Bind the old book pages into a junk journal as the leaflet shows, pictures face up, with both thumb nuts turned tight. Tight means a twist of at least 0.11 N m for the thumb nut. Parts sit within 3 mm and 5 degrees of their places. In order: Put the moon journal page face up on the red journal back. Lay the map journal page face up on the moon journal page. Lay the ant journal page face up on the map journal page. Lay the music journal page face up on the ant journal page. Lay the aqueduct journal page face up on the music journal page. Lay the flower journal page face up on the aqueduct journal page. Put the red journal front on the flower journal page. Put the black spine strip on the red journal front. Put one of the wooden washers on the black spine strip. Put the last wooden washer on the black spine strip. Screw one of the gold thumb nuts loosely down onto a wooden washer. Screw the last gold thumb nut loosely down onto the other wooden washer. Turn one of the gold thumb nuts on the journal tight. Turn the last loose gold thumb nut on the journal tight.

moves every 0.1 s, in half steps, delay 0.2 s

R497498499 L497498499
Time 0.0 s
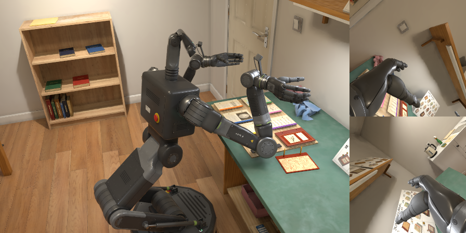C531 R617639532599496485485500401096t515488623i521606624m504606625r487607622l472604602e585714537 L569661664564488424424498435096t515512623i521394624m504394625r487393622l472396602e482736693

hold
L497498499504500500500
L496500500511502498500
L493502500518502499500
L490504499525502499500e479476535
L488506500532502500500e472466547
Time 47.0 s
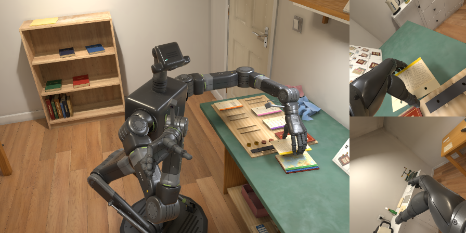C531 R488639423539496408408500461096t515488623i521606624m504606625r487607622l472604602e477714452 L618719541498600500485500599096t515512623i521394624m504396625r487396622l472402606e580676634

L507496489
hold
L500498500
hold
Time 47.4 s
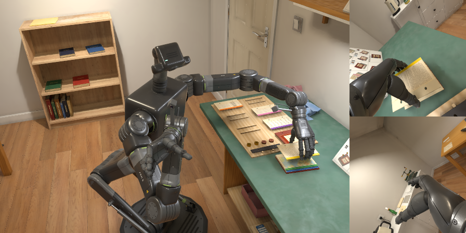C531 R488639423539496408408500461096t515488623i521606624m504606625r487607622l472604602e477714452 L622719535499600500487500599096t515512623i521394624m504396625r488396621l472402606e582675625

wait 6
L498498504
hold
hold
L498496501
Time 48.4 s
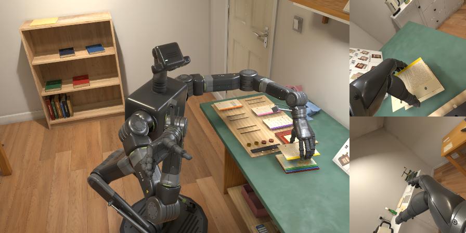C531 R488639423539496408408500461096t515488623i521606624m504606625r487607622l472604602e477714452 L622720535499600500486500599096t515512623i521394624m504396625r488396621l472402606e582675625

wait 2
L498500501499500503500
L498502501500500504500
L498506501
L498506501t500494502m501504501r499501500
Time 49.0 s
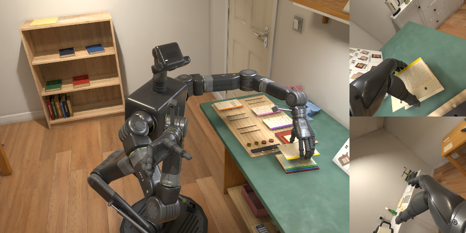C531 R488639423539496408408500461096t515488623i521606624m504606625r487607622l472604602e477714452 L622719535498600499486500599096t515512623i521394624m504396625r488396621l472402606e582675625

L498506501
L498506501
L498506501
L498506501
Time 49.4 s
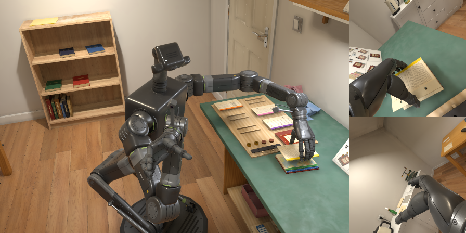C531 R488639423539496408408500461096t515488623i521606624m504606625r487607622l472604602e477714452 L622721535497600500486500599096t515512623i521395624m504396625r487396621l472402606e582676625

L498504501
L498504501
L498502501498500501500
hold
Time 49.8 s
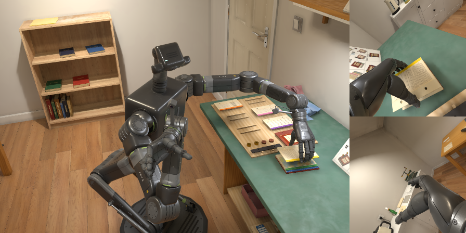C531 R488639423539496408408500461096t515488623i521606624m504606625r487607622l472604602e477714452 L622723535497600500486500599096t516512623i521395624m504396625r487396621l472402606e582677625

L499496503
Lm500504500r500502501
hold
L498504501
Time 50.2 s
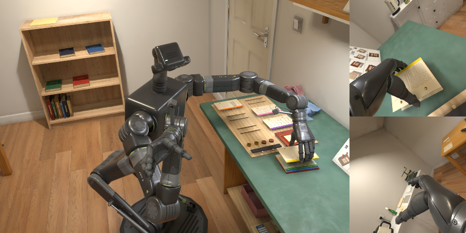C531 R488639423539496408408500461096t515488623i521606624m504606625r487607622l472604602e477714452 L622723535496600499486501599096t516512623i521395624m504396625r487396621l472402606e582678625

L498518501
L498530501r501500500
L498534501
L498524501t500497501i500501500m500502500
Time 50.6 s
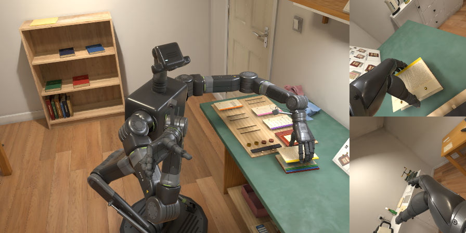C531 R488639423539496408408500461096t515488623i521606624m504606625r487607622l472604602e477714452 L622726535496600499486500599096t516513623i521395624m504396625r487396622l472402606e582679625

L498510501t500501500i500501500m500501500r499500500
Li500499500m500499500r499499500l500499500
Lt500501499i500498499m500498500r499498500l500498499
Lt500502499i500497498m500497500r500497500l500498499
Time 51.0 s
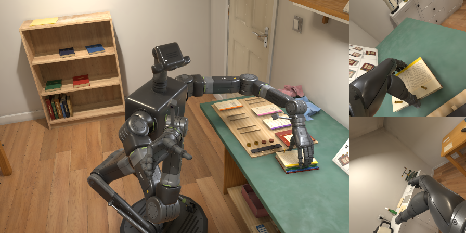C531 R488639423539496408408500461096t515488623i521606624m504606625r487607622l472604602e477714452 L622730535496600499486500599096t516514622i521395624m504396625r487396622l472402606e581681625

Lt500504498i500495497m500493498r500494498l500496498
Li500497499m500495498l500492495
Lt499503499i500498499r501496498l500492495
hold
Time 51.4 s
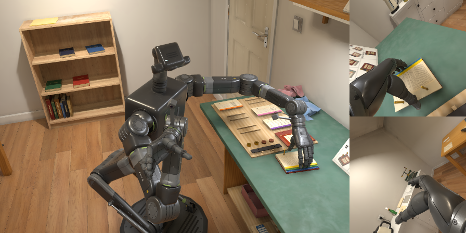C531 R488639423539496408408500461096t515488623i521606624m504606625r487607622l472604602e477714452 L622730535496600499486501599096t516516622i521392622m504393625r487392621l472400605e581681625

Ll499495497
Lt500499500l499496497
hold
Ll500497498
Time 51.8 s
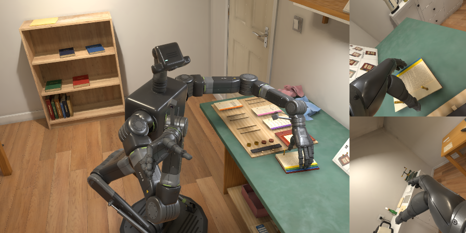C531 R488639423539496408408500461096t515488623i521606624m504606625r487607622l472604602e477714452 L622730535496600499486500599096t515518621i521390622m504389623r488388620l473395602e581681625

Ll499496497
hold
Ll499498499
Ll499497498
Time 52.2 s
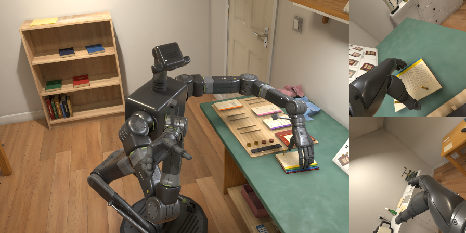C531 R488639423539496408408500461096t515488623i521606624m504606625r487607622l472604602e477714452 L622730535496600499486500599096t515517621i521390621m504389623r488388619l472392600e581681625

L498494501l500498498
L498476501l501500500
L499454505l500501501
L499436526500498500500e499466522
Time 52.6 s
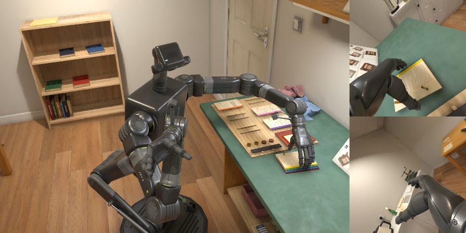C531 R488639423539496408408500461096t515488623i521606624m504606625r487607622l472604602e477714452 L622730535496600499486500599096t515517621i521390621m504389623r488388619l472391599e581681625

L500434551t500497501i500501501m500502501r500503501l500503502
L501456581501496497500t500495501i500501500m500501500
L501482601499494498500t500485504i500506502m500504501
L505496611500494500500t500499501i500501501m499500500
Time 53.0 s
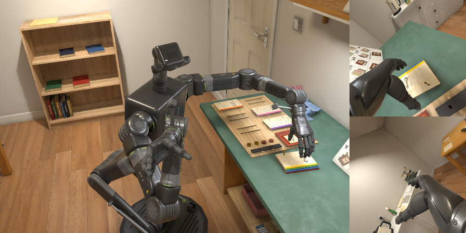C531 R488639422539496408408500461096t515488623i521606624m504606625r487607622l472604602e477714452 L622718541497600499485501599096t515516621i521390622m504390624r488390620l472393600e581675629

L504500614500494500500t500488502i500506502m500504501
L503502612502494499500t501473502i499514504m500508502e467498582
L502506610502494499500t500501500i500501500m501500500e461498581
L502508610499496498500i500499501m500502501r500505501l500504503e460500574
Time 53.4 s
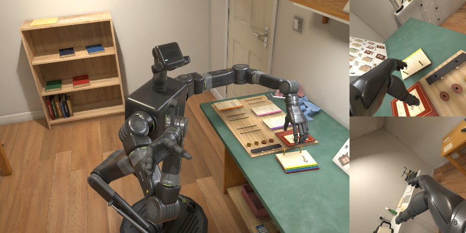C531 R488639423539496408408500460096t515488623i521606624m504606625r487607622l472604602e477714452 L622718563498600499481501598096t515505624i521395624m504393624r488391620l472394601e576676647

L502514610500496500500t500522497i500490498m500495500r500501500l500501500
L504516609500494500500t500511497i500495499m500497500r500499500
L503516607502494499500l500498499
L502516606501494497500r500499500l500499500
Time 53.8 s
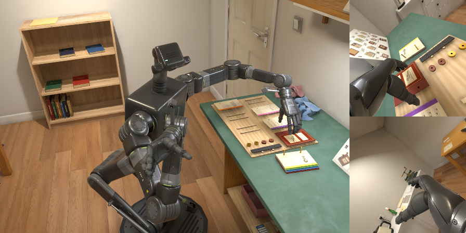C531 R488639423539496408408500460096t515488623i521606624m504606625r487607622l472604602e477714452 L623721588499600498477501597096t515513623i521393624m504393625r488393621l472396602e565676666

L501514597
L501512576500496500500
L502506550
L500502528
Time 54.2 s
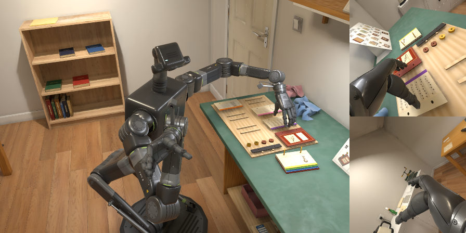C531 R488639423539496408408500460096t515488623i521606624m504606625r487607622l472604602e477714452 L623724608500600498474502596096t515514622i521393624m504392625r488392621l472395602e556677676

L498500513
hold
hold
L498496501
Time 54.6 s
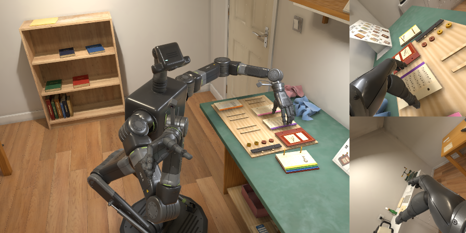C531 R489639423539496408408500461096t515488623i521606624m504606625r487607622l472604602e477714452 L623725612500600499473501596096t515513622i521393624m504392625r488392621l472395602e555677677

hold
hold
hold
hold
hold
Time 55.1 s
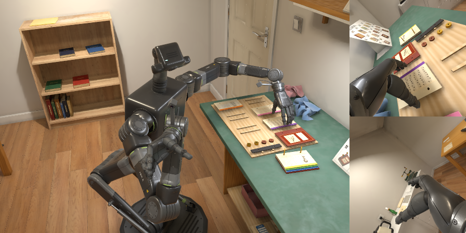C531 R489639423539496408408500461096t515488623i521606624m504606625r487607622l472604602e477714452 L624725612500600499473501596096t515513622i521393624m504392625r488392621l472395602e555677677

L496496498
hold
hold
hold
L498512501
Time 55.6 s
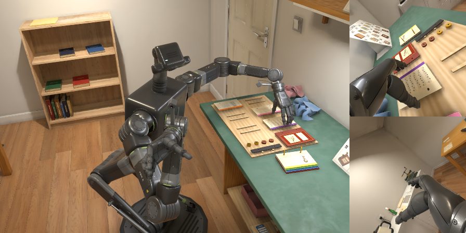C531 R489639423539496408408500461096t515488623i521606624m504606625r487607622l472604602e477714452 L623725612500600499473501596096t515514622i521393624m504392625r488392621l472395602e555677677

L497526502
L497532502
L496526500
L497516499
L497508499
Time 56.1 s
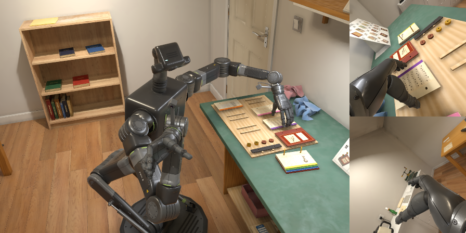C531 R489639423539496408408500461096t515488623i521606624m504606625r487607622l472604602e477714452 L623729612500600499473501596096t515514622i521393624m504392625r488392621l472395602e554678677

hold
hold
hold
Lt500495502i500506502m500506501r500505501l500504502
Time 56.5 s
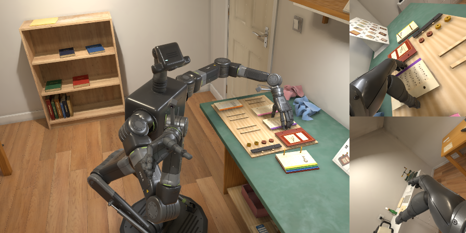C531 R489639423539496408408500461096t515488623i521606624m504606625r487607622l472604602e477714452 L623732612500600499473501596096t515514622i521393624m504392625r488392621l472395602e554678677

Lt500491502r500510501
L497496499t500491502
Lt500503499m500505500l500502501
Lr500499500l500503502
Lm500504499l500501501
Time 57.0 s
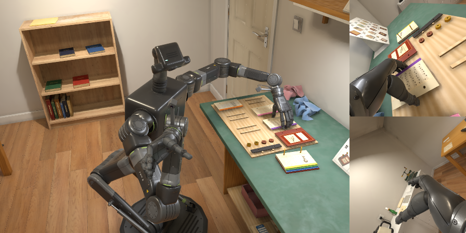C531 R489639423539496408408500461096t515488623i521606624m504606625r487607622l472604602e477714452 L623732612500600499473501596096t515509624i521397625m504397626r488399621l472399604e554678677

Lt500490502i500502500m500499500r500501500l500494497
Li500502501r500501500l500499500
L497496499t500490502m500500501
Li500503501l500501500
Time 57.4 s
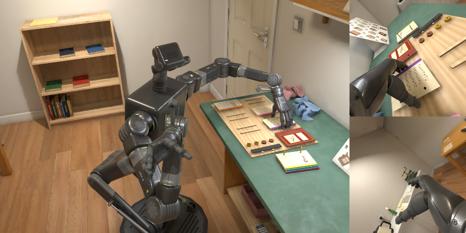C531 R489639423539496408408500461096t515488623i521606624m504606625r487607622l472604602e477714452 L623732612500600499473501596096t515512623i521399626m504400625r488399621l472399604e554678677

Li500505501l500497498
L497496499l500495497
Li500504501l500495497
L498494501
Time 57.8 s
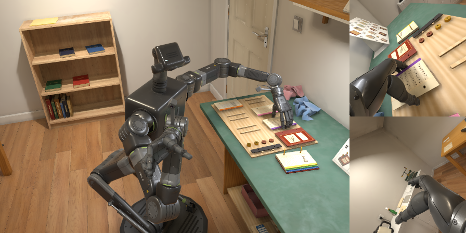C531 R489639423539496408408500461096t515488623i521606624m504606625r487607622l472604602e477714452 L623732612500600499473501596096t515508624i521398625m504398626r488398621l472398603e554678677

hold
L499494498
L497490499
L497484499
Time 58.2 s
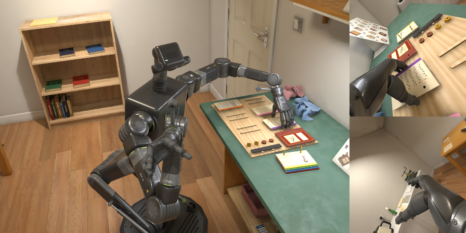C531 R489639423539496408408500461096t515488623i521606624m504606625r487607622l472604602e477714452 L623731612500600499473501596096t515508624i521398625m504398626r488398621l472393600e554678677

L497480499
L497478499
L497482499
hold
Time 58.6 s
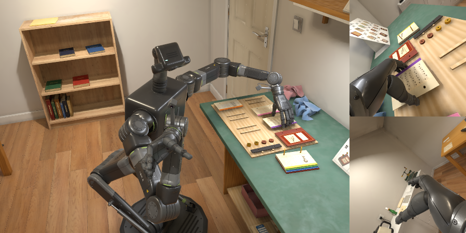C531 R489639423539496408408500461096t515488623i521606624m504606625r487607622l472604602e477714452 L623729612500600499473501596096t515508624i521398625m504398626r488398621l472393600e554678677

hold
hold
L498484480
L496470458
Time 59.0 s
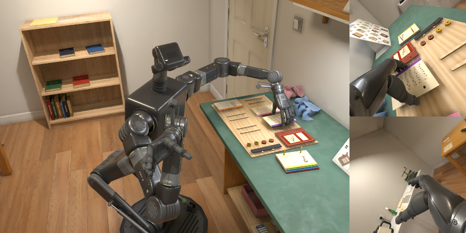C531 R489639423539496408408500461096t515488623i521606624m504606625r487607622l472604602e477714452 L623727612500600499473501596096t515508624i521398625m504398626r488398621l472393600e554677677

L496460430e528492472
L494460411501502497500e536488463
L493470397501504497500
L494482390500506500500
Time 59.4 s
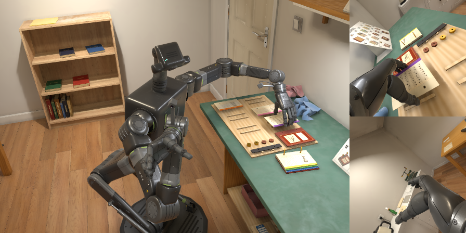C531 R489639423539496408408500461096t515488623i521606624m504606625r487607622l472604602e476714452 L623721600500600499474501596096t515508624i521398625m504398626r488398621l472393600e559676672

L494490387500506500500
L493496386500506500500
L492498387499506498500e544498425
L493498388499508498500e541494423
